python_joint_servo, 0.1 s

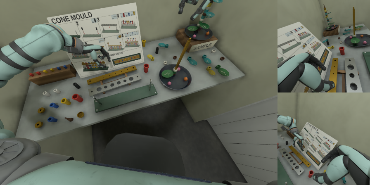R joints 94 60 -39 92 136 -94 54, 520 -89 335, -29 33 -90, 75 67 1, 20, tips 13 17 105, 13 62 105, 5 37 62. L joints 49 80 -29 114 113 -63 41, 502 222 130, -18 -39 -91, -91 42 0, 21, tips 13 -16 105, 13 -62 105, 5 -37 62. Torso joints 172. Base. Camera 179 10 468, 46 8 -89, 12 -99 -3
right.servo_j([1.632, 1.042, -0.675, 1.612, 2.376, -1.647, 0.940])
right.gripper.move(0.020)
right.move_thumb(0.013, 0.017, 0.105)
right.move_index(0.013, 0.062, 0.105)
right.move_middle(0.005, 0.037, 0.062)
left.servo_j([0.850, 1.393, -0.508, 1.983, 1.981, -1.103, 0.708])
left.gripper.move(0.021)
left.move_thumb(0.013, -0.016, 0.105)
left.move_index(0.013, -0.062, 0.105)
left.move_middle(0.005, -0.037, 0.062)
torso.move(0.172)
base.move(0.000, 0.000, 0.000)

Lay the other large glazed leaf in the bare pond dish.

right.servo_j([1.502, 1.151, -0.631, 1.645, 2.354, -1.602, 0.891])
left.move_thumb(0.012, -0.016, 0.105)
